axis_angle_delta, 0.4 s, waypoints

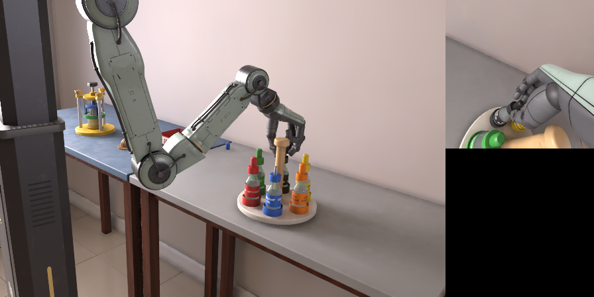R 580 -66 151, 6 0 -100, 99 -13 6, 24, tips 19 34 148, 31 77 150, 8 78 149, -14 50 73. Base. Camera -277 -937 561, 56 77 -32, 82 -58 4

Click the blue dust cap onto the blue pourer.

position: 0.2 0.5 2.5; gripper: 2.2; thumb: 0.1 0.1 0.0; index: 0.0 -0.1 0.0; middle: 0.0 -0.1 0.1; ring: 0.1 -0.2 0.7
base: 0.0 0.0 0.0
